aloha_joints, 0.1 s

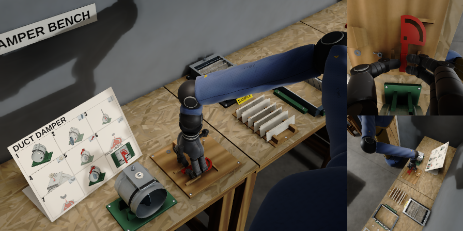R joints 94 67 -122 98 -62 -3 -47, 657 -588 942, 0 -1 -100, -97 24 0, 10, tips 0 -21 160, 15 11 161, -15 12 160. Torso joints 907. Base. Camera 135 191 2086, 44 -58 -68, -79 -61 0
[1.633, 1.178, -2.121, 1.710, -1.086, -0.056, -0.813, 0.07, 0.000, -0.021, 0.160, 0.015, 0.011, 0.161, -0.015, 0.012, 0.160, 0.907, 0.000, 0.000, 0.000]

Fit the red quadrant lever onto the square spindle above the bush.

[1.646, 1.184, -2.115, 1.720, -1.104, -0.055, -0.809, 0.00, 0.000, -0.011, 0.155, 0.015, 0.005, 0.158, -0.015, 0.006, 0.158, 0.907, 0.000, 0.000, 0.000]
